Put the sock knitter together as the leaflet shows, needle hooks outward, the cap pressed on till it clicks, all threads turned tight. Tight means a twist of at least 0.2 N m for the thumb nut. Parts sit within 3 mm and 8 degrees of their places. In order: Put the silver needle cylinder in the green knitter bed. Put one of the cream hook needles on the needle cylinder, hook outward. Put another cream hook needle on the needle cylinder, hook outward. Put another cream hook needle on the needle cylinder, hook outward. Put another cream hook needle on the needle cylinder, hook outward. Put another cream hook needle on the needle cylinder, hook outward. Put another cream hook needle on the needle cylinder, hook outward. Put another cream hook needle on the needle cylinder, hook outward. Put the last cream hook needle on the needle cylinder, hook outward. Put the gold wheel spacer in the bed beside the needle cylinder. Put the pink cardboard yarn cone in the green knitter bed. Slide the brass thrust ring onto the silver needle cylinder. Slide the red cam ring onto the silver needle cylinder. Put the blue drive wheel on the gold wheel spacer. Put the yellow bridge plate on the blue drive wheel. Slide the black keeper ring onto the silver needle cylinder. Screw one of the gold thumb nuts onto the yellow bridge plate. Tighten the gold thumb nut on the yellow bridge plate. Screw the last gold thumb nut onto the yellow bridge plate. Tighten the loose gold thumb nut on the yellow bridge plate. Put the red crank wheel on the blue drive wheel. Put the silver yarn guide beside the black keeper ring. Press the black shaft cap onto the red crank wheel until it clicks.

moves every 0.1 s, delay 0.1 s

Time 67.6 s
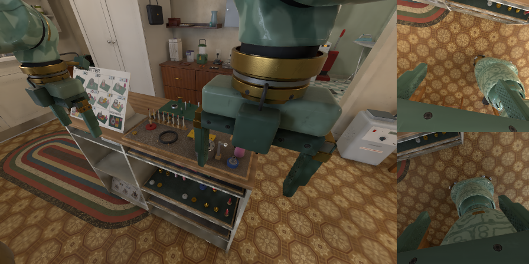C537 R514542285500600500591500459110e579488255 L423556331500600500591499459110e374510278

hold
R506500497
R516500492e517505495
R528499486e530513494 L500499499
R535500484e535514489
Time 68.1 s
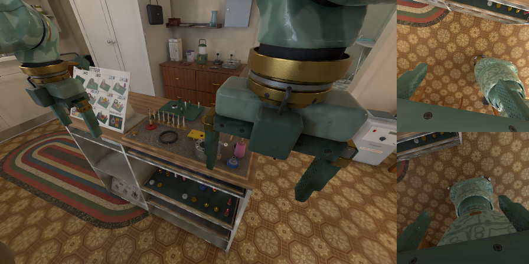C537 R519542283499600500591501459110e583489254 L423556331501600500591499459110e374510278

R523501490500500500500 L501499499
hold
hold
hold
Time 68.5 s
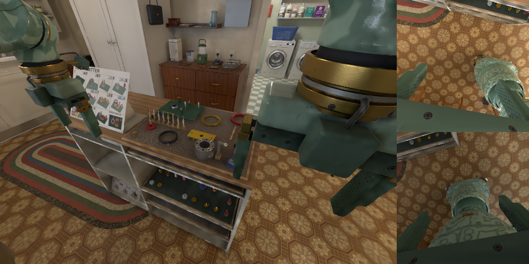C537 R526543280499600501591501459110e593493250 L423556331500600500591499459110e374510278

R501499499
hold
hold
R500499499
hold
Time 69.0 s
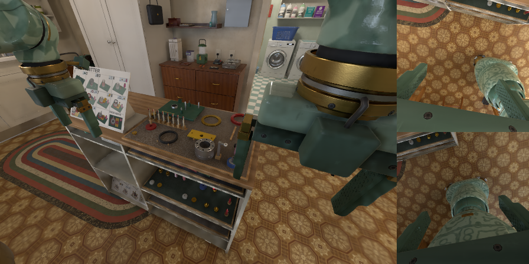C537 R527542280499600500591501459110e593492250 L423556331500600500591499459110e374510278

hold
hold
hold
R505499501501500500500
R515498503
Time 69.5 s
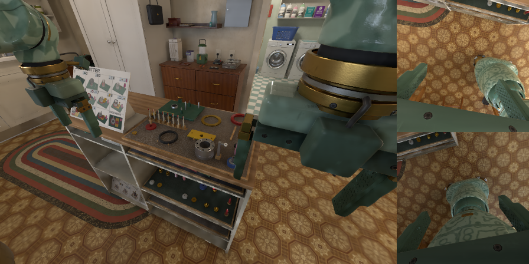C537 R527542280499600501591501459110e593492250 L423556331500600500591499459110e374510278

R528498505502501499500
R540498507503501498500
R552498506502501497500e528505473
R563499502502502497500e532507464
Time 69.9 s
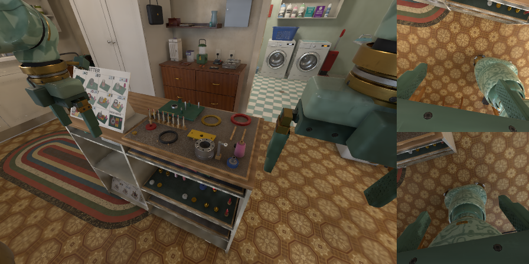C537 R541542283501600504591501458110e600494245 L423556331501600500591499459110e374510278

R570500497502502497500e534512459
R574504490e533516455
R573508483499501498500e530519452
R571513476e527524449
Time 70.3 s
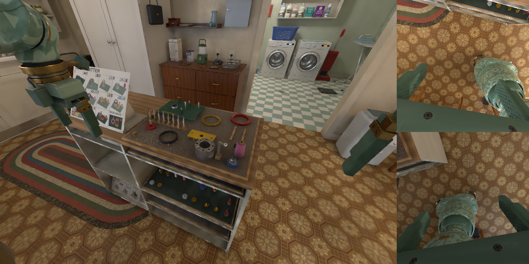C537 R572543280504600506590499456110e615500227 L423556331501600500591499459110e374510278

R565517471498500499500e523528449
R556519468497499501500e516527454
R546520468497498501500
R535520471497498501500
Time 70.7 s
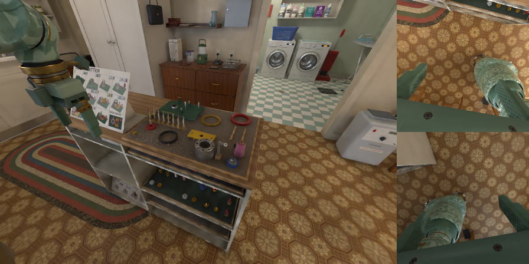C537 R599551268502600503590499457110e625512205 L423556331501600500591499459110e374510278

R527518475497499502500
R518514481498499502500
R510509488
R504503495499500500500
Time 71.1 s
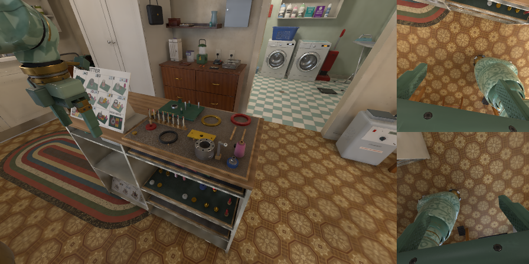C537 R609558259499600501591501459110e628523192 L423556331501600500591499459110e374510278

hold
R500500500
hold
hold
hold
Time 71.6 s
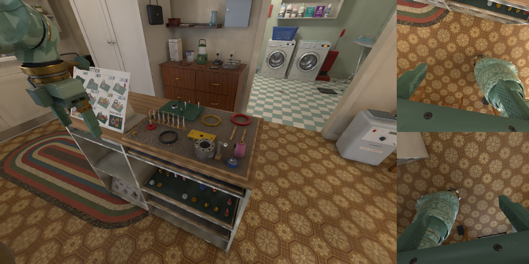C537 R610559258499600500591501459110e628524191 L423556331500600500591499459110e374510278

hold
R498500500
hold
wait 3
L500501499500501499500
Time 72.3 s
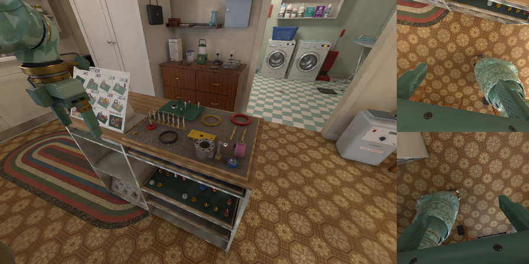C537 R610559258499600500591501459110e628524191 L423556331500600500591500459110e374510278

L502504499500503497500
L505508499499505495500
L509512498498508493500
L514515497498512490500
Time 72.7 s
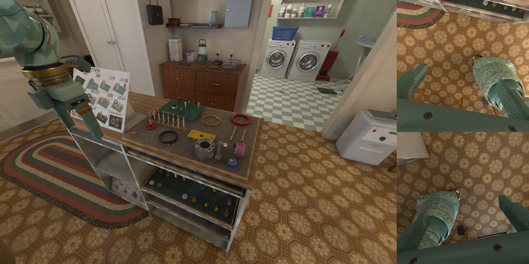C537 R610559258499600500591501459110e628524191 L425558330506600498588494454110e372516279

L520517497499515488500
L527518497500518487500e498535514
L535518496500522486500e502539520
L544516494501527485500e507536524
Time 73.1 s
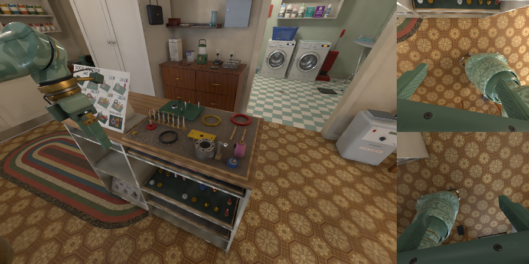C537 R610559258499600500591501459110e628524191 L436566329524597493571478433110e372531285

L551512491503530485500e513534530
L558508487505533486500e522531536
L562502484508536487500e528523539
L564498479509539488500e534514541
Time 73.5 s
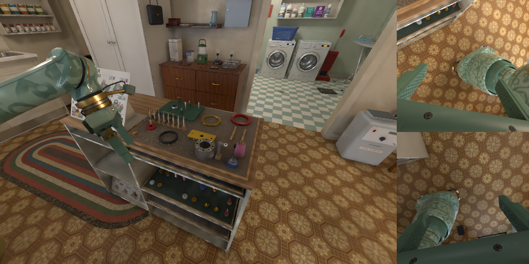C537 R610559258499600500591501459110e628524191 L456571325537591484533471410110e377542296

L562495474511541490500e539505541
L557493469513542492500e544495539
R500499499 L550493465514542495500e547485536
L542495465515540497500e547475529
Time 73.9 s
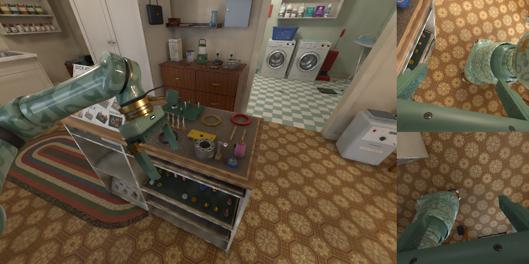C537 R610559258500600500591500459110e628524191 L485569312536590474461489409110e401543318

L534497466515538500500e546471524
L525499469515535502500e544466517
L517503474515532504500e540463510
L510504480515529506500e537462504
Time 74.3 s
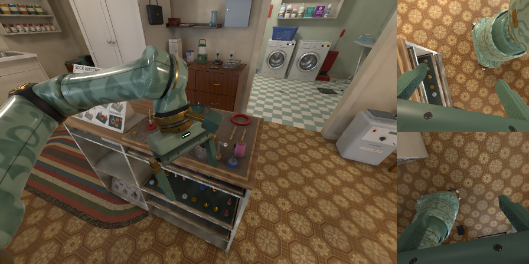C537 R610558258499600500591500459110e628524191 L498568299522595478421504439110e416532326

L505505484513525506500e533465499
L502505489511520506500e525470497
L499505493509516506500e521475495
L498504496507512505500e515480495
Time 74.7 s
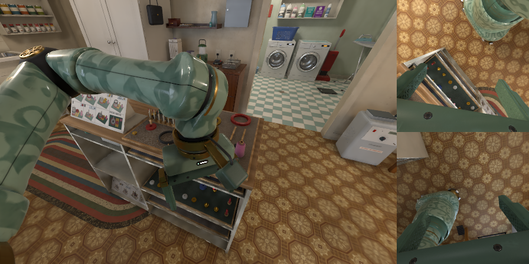C537 R610559258499600500591501459110e628524191 L501571292507599492403505476110e431517326

L498502498505508504500e512485495
L499501499503504502500
hold
hold
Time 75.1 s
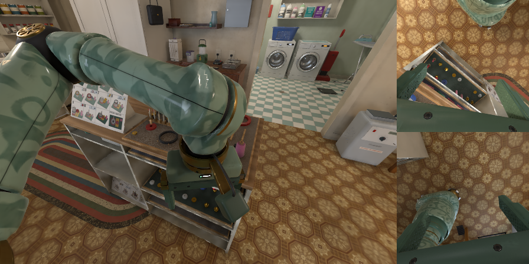C537 R610559258499600500591501459110e628524191 L500573291500600500401500490110e436510324

L499499499500500500500
hold
hold
B501500500
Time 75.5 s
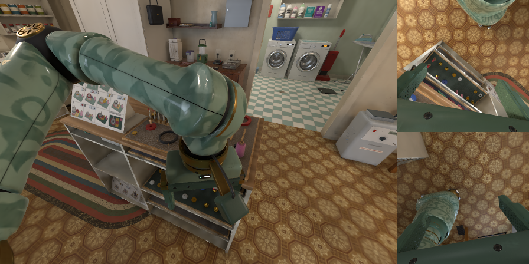C537 R610559258499600500591501459110e628524191 L500573291500600500401500490110e436510324

B504501500
B506502500
B508503500
B510504501
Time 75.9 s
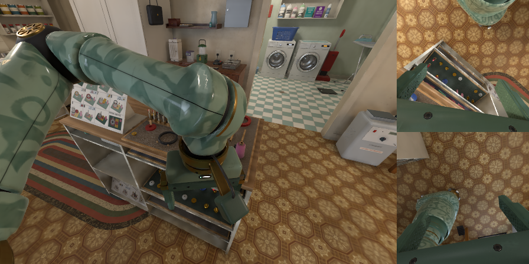C537 R610559258499600500591501459110e628524191 L500573291500600500401500490110e436510324

B512505501
B514505500
B516506500
B518507501
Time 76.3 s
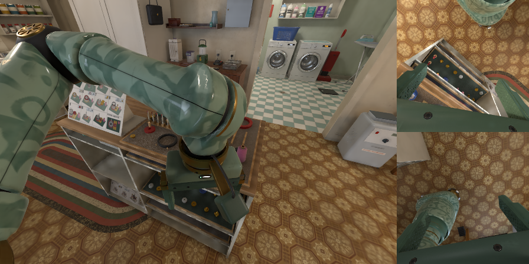C537 R610559258499600500591501459110e628524191 L500573291500600500401500490110e437510324

B520507501
B522507501
B523508500
B524509500
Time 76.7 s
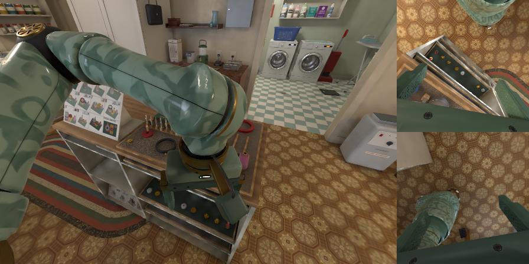C537 R610559258499600500591501459110e628524193 L500573291500600500401500490110e436510326

B525509501
B525509501
B526509501
B527509501
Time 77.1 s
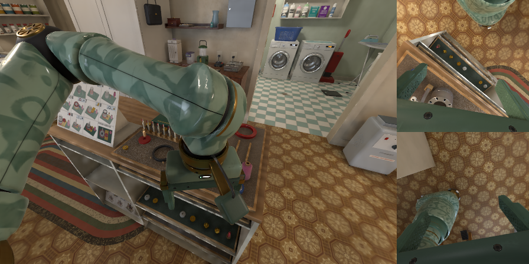C537 R610559258499600500591501459110e628524191 L500573291500600500401500490110e436510324

L500500500 B526509501
B526510501
B527510501
B527509501
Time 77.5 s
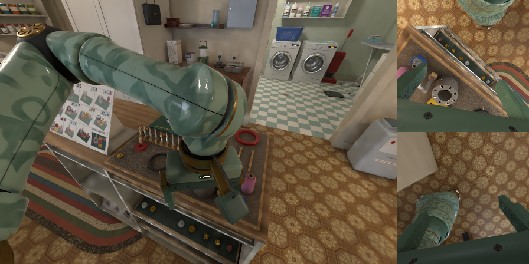C537 R610559258499600500591501459110e628524193 L500573291500600500401500490110e437510326

B526509501
B524509500
B523509500
B523508501
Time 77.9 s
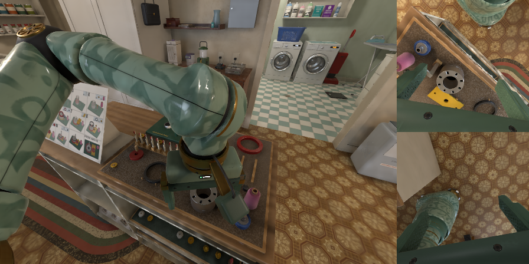C537 R610559258499600500591501459110e628524191 L500573291500600500401500490110e436510324

B522507501
B520507501
B518507501
B516506500
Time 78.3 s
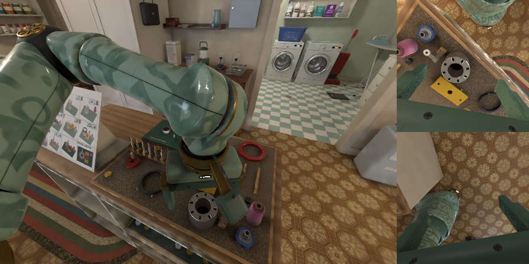C537 R610559258499600500591501459110e628524192 L500573291500600500401500490110e436510325

B514505500
B513504501
B511504500
B508503500
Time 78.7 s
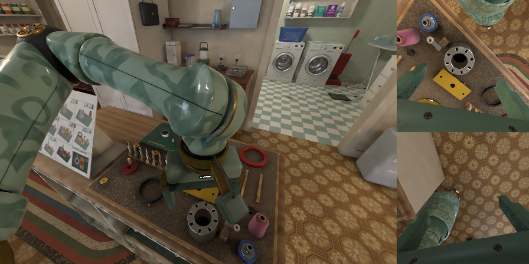C537 R610559258499600500591501459110e628524191 L500573291500600500401500490110e436510324

B506502500
B504501500
hold
hold
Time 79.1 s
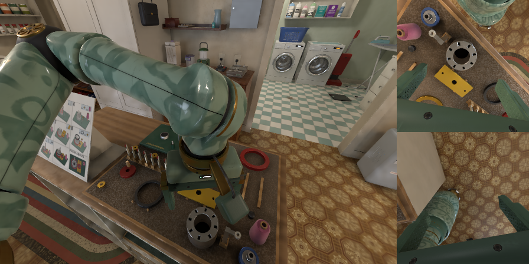C537 R610559258499600500591501459110e628524191 L500573291500600500401500490110e436510324

hold
L500507500500500500484
L500517500
L500528500
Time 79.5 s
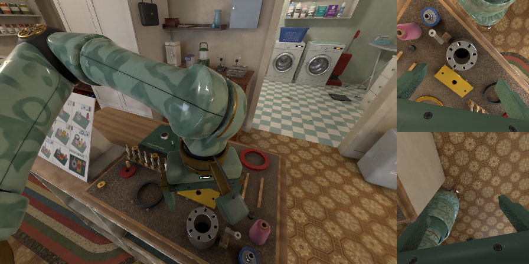C537 R610559258499600500591501459110e628524191 L500575291500600500401500490094e437513325

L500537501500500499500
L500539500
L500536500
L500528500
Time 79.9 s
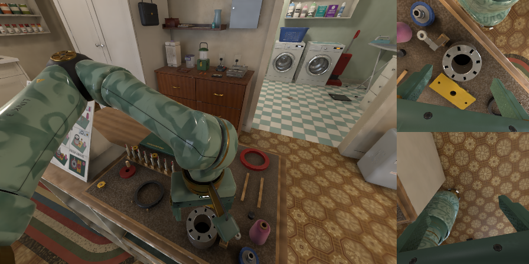C537 R610559258499600500591501459110e628524191 L501589291501600499401500490094e439522328

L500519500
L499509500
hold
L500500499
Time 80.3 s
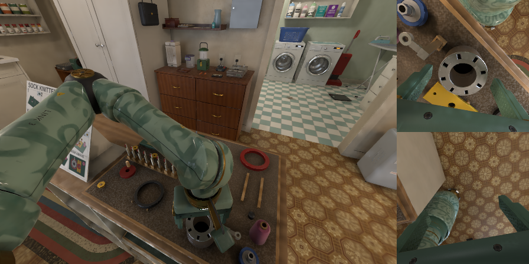C537 R610559258499600500591501459110e628524191 L501598291501600499401501490094e440529330

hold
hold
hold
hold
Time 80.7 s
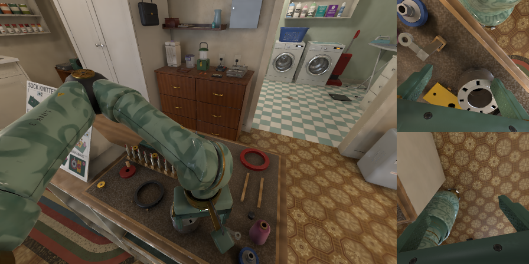C537 R610559258499600500591501459110e628524191 L501598291501600499401501490094e440529330

L499491500
L499483500
L499478500500501500500
L497477501
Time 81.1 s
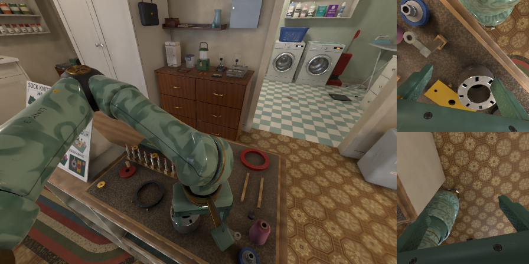C537 R610559258499600500591501459110e628524191 L501593291501600499401501490094e439524329

L493487504
L489500508
L484514512
L481522513
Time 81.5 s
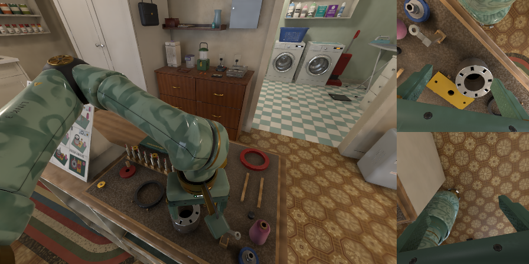C537 R610559258499600500591501459110e628524191 L498589293501600499400501491094e434523328

L483520511
L488514508
L495507503
hold
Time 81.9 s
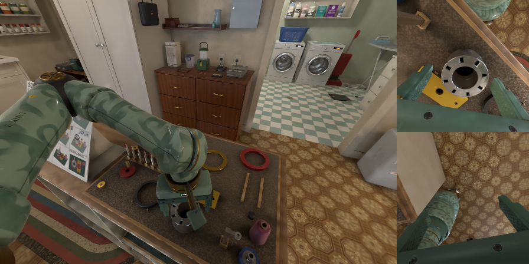C537 R610559258499600500591501459110e628524191 L491598298501600499400501491094e425530328

L500500500
hold
L499500500
L498501501
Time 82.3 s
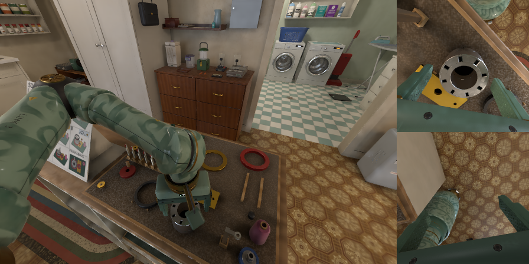C537 R610559258499600500591501459110e628524191 L491598298501600499400501491094e425531328

L497504503
L498509503
L499513501
L500513500
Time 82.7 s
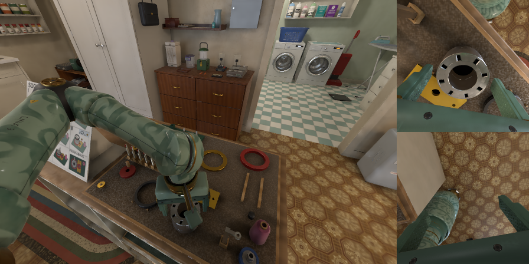C537 R610559258499600500591501459110e628524191 L490602299501600499400501490094e424534328

L500510499
L500506499
hold
hold
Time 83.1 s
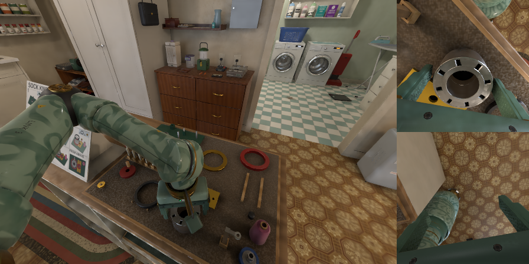C537 R610559258499600500591501459110e628524191 L490605299501600499400501491094e424536328

L500499500500500500460
L499499500500500500460
L499499500500500500460
L500499499500500500490
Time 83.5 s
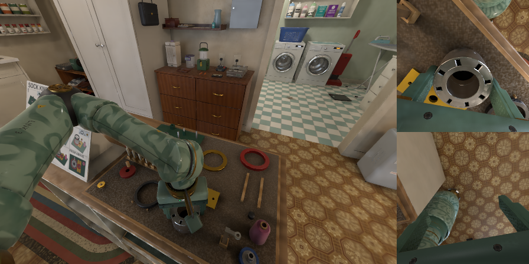C537 R610559258499600500591501459110e628524191 L490605299501600499400501491079e424536328

L500499499500500500490
L500499500500500500490
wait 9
L500491499
L499484500
L497480506
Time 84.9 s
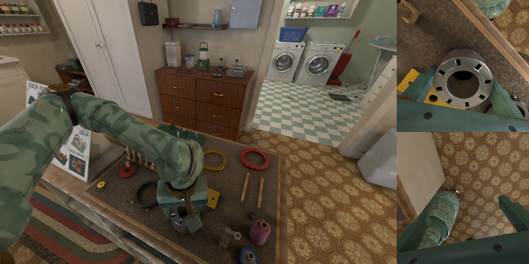C537 R610559258499600500591501459110e628524191 L490604299501600499400501491079e424535328

L495477515500501500500
L491473526
L487471535500501500500
L485471541500502500500
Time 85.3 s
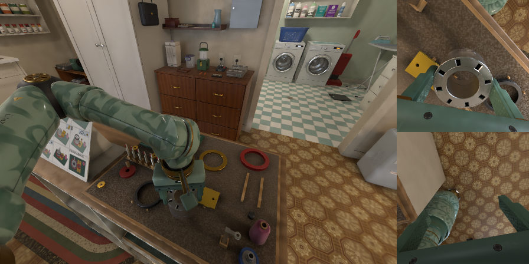C537 R610559258499600500591501459110e628524191 L487593308501600499400501492079e415528324

L484475544500502500500
L483482547501502500500
L482490549501502500500
L482495550501502500500
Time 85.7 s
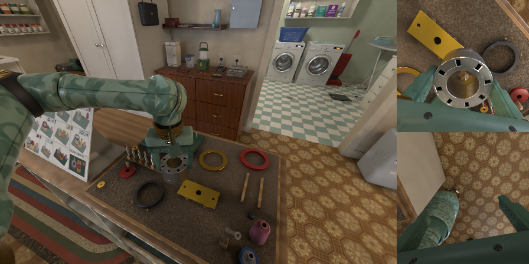C537 R610559258499600500591501459110e628524191 L481584326501600499400501495079e408527321

L482498550501502500500
L482501550501502500500
L481503551501502500500
L481505550501502500500
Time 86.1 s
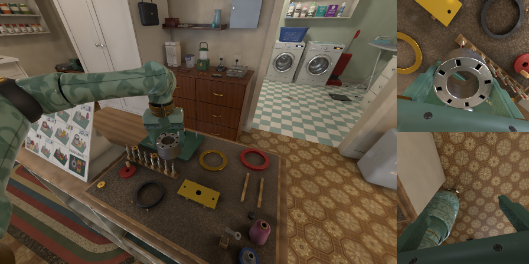C537 R610559258499600500591501459110e628524191 L472584351502600499400502498079e406532321

L482508549501502500500
L483509549502502500500
L483511548502502500500
L484514544
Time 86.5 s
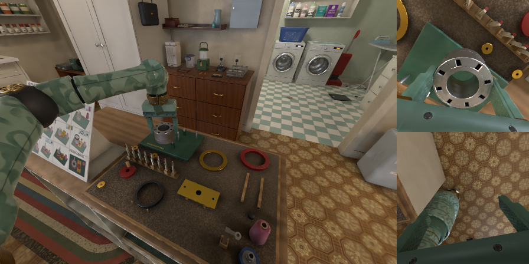C537 R610559258499600500591501459110e628524191 L465588373502600500400502502079e412536324

L486517538501501501500
L491516526501501501500
L495513515
L498506506
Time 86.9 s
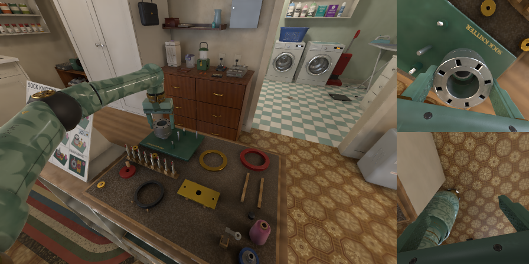C537 R610559258499600500591501459110e628524191 L460595388502600500400502503079e419540327

L499501501
hold
hold
hold
L501500499500501500500
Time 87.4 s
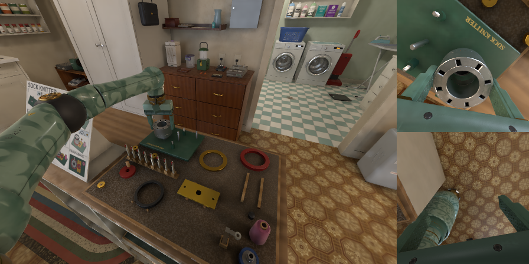C537 R610559258499600500591501459110e628524191 L460596389501600501400501503079e420541327

L502502499
L501504499
L500505499
hold
